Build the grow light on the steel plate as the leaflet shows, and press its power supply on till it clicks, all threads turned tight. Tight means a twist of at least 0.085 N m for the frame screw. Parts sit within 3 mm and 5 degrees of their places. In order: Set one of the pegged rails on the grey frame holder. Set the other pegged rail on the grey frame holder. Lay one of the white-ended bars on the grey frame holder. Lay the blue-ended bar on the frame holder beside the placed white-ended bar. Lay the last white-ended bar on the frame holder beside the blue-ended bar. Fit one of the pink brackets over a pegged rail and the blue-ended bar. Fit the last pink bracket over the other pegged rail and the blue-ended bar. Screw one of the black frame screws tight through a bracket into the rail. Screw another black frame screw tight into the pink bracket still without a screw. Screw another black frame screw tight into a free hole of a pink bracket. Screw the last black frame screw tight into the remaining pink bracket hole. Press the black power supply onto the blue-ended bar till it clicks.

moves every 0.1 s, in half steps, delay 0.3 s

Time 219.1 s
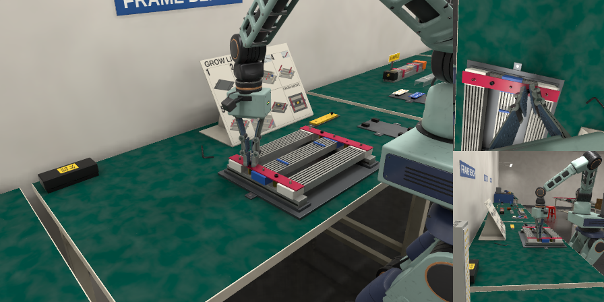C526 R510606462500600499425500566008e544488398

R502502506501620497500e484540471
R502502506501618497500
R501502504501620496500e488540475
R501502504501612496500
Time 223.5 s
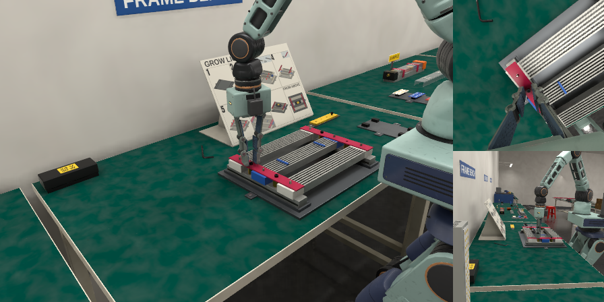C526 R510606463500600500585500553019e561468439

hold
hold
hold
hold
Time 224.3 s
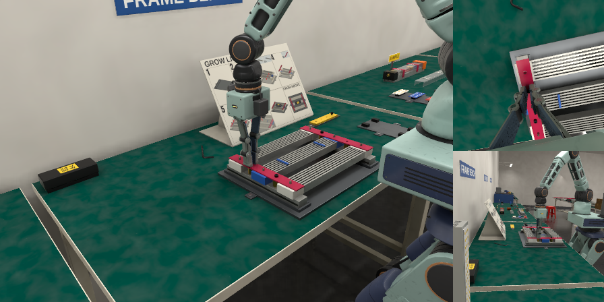C526 R510606462500600500572500569008e561469440

R500500500501618497500
R500500500501618497500
R500500500501618497500e483508459
R497500499501618497500
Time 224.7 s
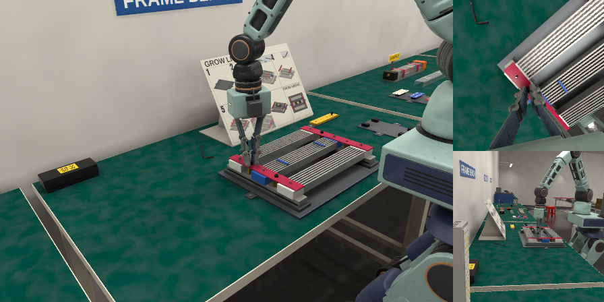C526 R510606463500600500600500506008e559469433

R497500499501616497500
R496500499501618497500e481512460
R496500501502620499500
R496500501502618499500
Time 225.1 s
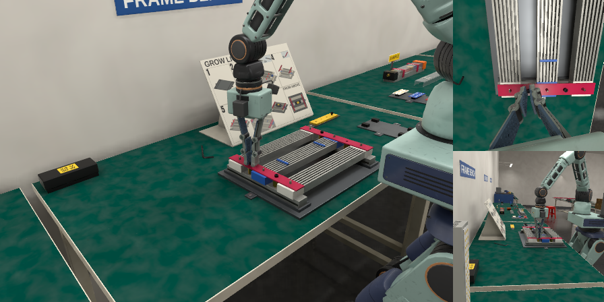C526 R510606463501600500567499426008e555471426

R494502502501618497500e481520460
R494502502501618497500
R495502504502618499500e480524458
R495502504502618499500
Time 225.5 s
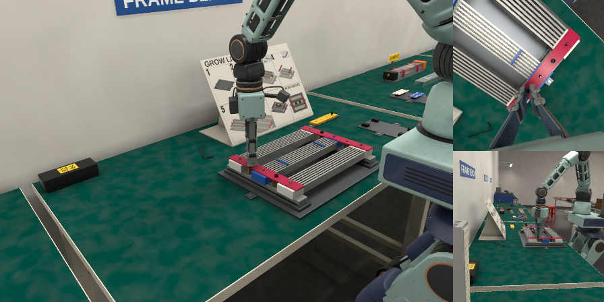C526 R511606462501600499473499404008e552474417

R496502506501618497500
R496502506501618497500e481530460
R496502506502620499500
R498502507504620499500
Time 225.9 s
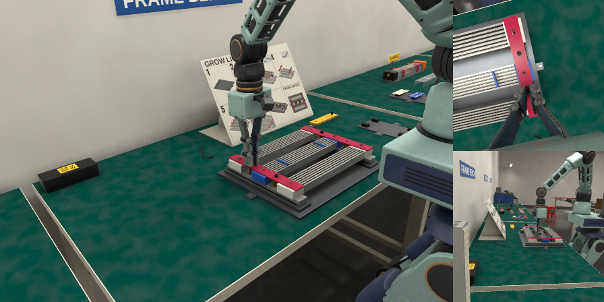C526 R510606462500600499413500450008e548479409

R498502507501620497500e481536460
R498502507501620497500
R500502506501620497500
R500502506501620496500e483540468
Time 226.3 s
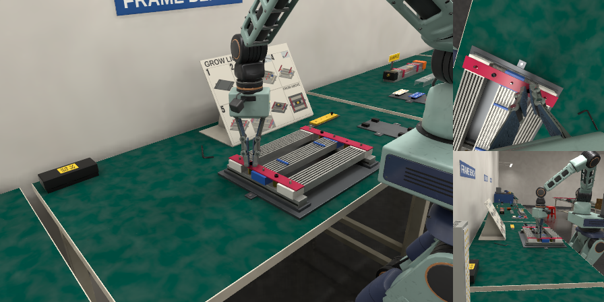C526 R510606462499600499407499537008e545485400

R500502506501618496500
R502502506501618496500e484540471
R502502506501620497500
R501502504501620496500e486540477
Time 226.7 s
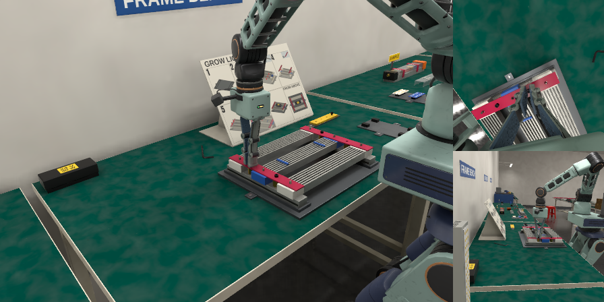C526 R510606462499600500482500598008e542493393

R501502504501610496500
R501502504501568497500
R501502502499526498500
hold
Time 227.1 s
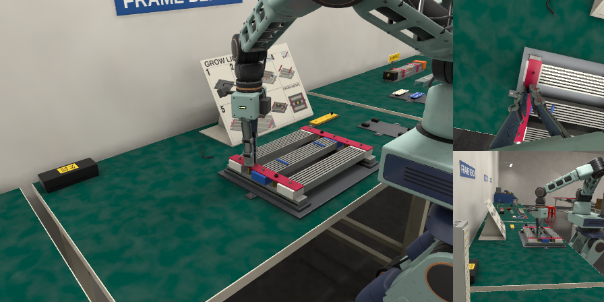C526 R510606462500600500556500583008e539501388

hold
R501502502500498500510
hold
hold
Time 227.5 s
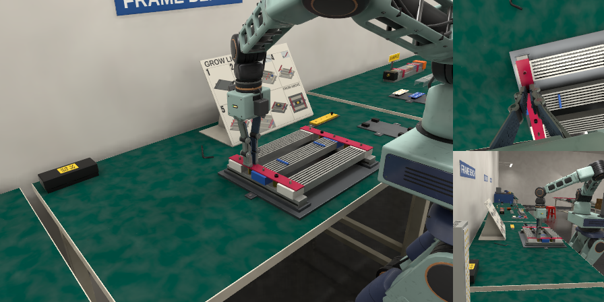C526 R510606462500600500572500569008e539501387

hold
R503504501500492500500
R503500501500450500500e504490505
R503496501500404500500
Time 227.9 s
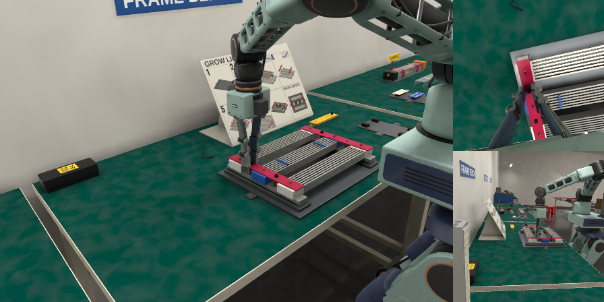C526 R510606462500600500572500569018e539501387

R502496499500384500500
R500498500501380502500e512464523
R500500500499382503500
R502500499498382501500e511466528
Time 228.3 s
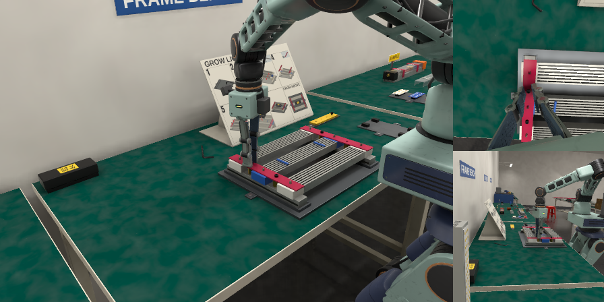C526 R510605463500600500532500595019e541496390

R502500499501382502500
R499500498501382502500
R500498500499382503500e513468534
R500500500498382501500
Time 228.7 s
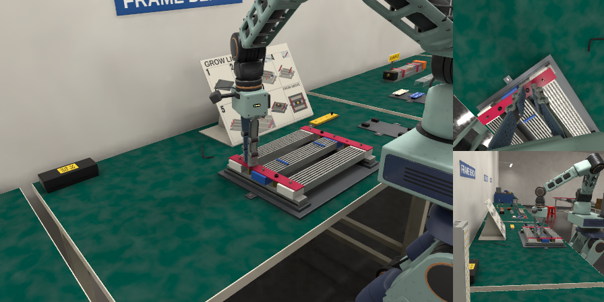C526 R510605463500600500446500584019e544488396

R502500499500382500500
R500498500499382503500e518470536
R500498500499382503500
R500500500499382503500
